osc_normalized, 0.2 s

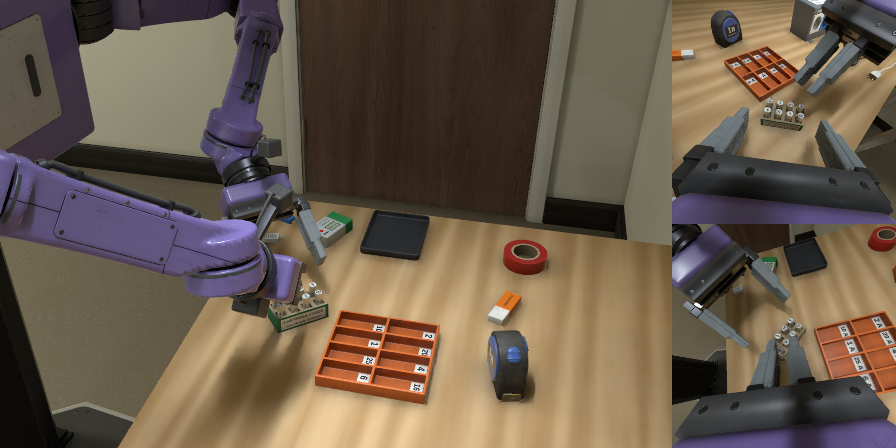R 514 4 879, -4 71 -71, 100 6 0, 17. L 481 71 859, 63 -55 -54, -66 -75 0, 94. Camera 877 -688 1486, -32 77 -55, 93 38 -1

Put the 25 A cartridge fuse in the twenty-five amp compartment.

[-0.057, 0.065, -0.025, 0.000, 0.000, 0.000, 0.64, 0.027, -0.025, -0.093, 0.000, 0.000, 0.000, -1.00]
